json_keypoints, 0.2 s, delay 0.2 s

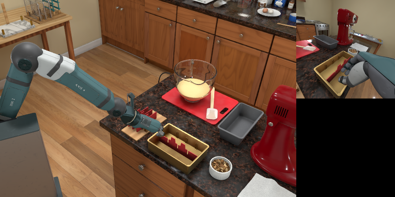R -68 -561 1032, 32 -38 -86, -76 -65 0, 14, tips 15 32 125, 21 61 126, 4 61 125. Base. Camera -919 -142 1915, 73 -33 -60, -40 -92 1
{"arm": {"points": [-106.6, -514.8, 1135.8, -54.7, -549.9, 1032.1, -80.6, -571.7, 1032.1], "thumb": [14.9, 32.0, 124.7], "index": [21.1, 60.7, 125.8], "middle": [4.2, 61.1, 125.2]}, "base": [0.0, 0.0, 0.000]}

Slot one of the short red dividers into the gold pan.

{"arm": {"points": [-106.6, -514.8, 1135.8, -54.8, -550.0, 1032.0, -80.7, -571.8, 1032.0], "thumb": [15.0, 32.6, 124.2], "index": [21.0, 60.3, 125.3], "middle": [4.2, 61.3, 125.3]}, "base": [93.8, -4.3, -0.091]}
